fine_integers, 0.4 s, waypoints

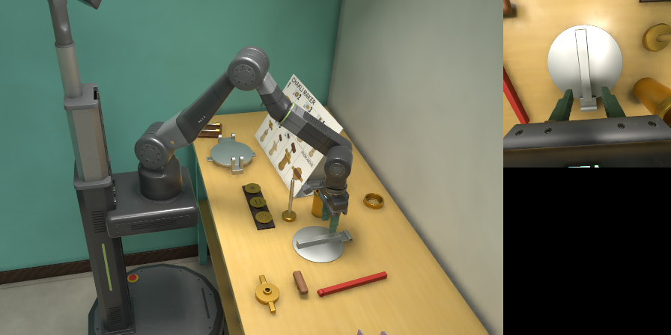R 544 -339 83, 0 -1 -100, -5 100 -1, 46. Base. Camera -15 -1441 1153, 21 78 -58, 97 -24 4
54400,-33899,8292,-837,31399,-140,4642,0,0,0

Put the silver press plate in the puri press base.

54474,-34130,2354,-908,31450,-1,4642,2,11,1
